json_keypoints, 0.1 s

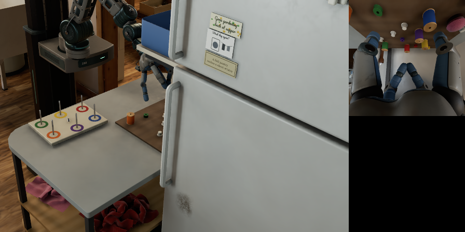R 729 0 145, 75 2 -66, 45 72 53, 84, tips 0 -94 157, 93 0 158, 0 9 154, -10 0 153. Camera 1808 -1103 988, -57 62 -54, 70 71 7
{"arm": {"points": [639.1, -2.6, 224.6, 706.0, -37.1, 117.7, 752.2, 37.4, 172.7], "thumb": [0.0, -93.8, 157.4], "index": [93.2, 0.0, 157.6], "middle": [0.0, 8.8, 153.5], "ring": [-9.5, 0.0, 153.2]}}

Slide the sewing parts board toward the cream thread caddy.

{"arm": {"points": [684.6, 1.0, 217.1, 766.3, -27.7, 122.9, 800.1, 36.0, 174.5], "index": [93.1, 0.0, 157.6], "middle": [0.0, -5.4, 144.6], "ring": [4.7, 0.0, 144.2]}}
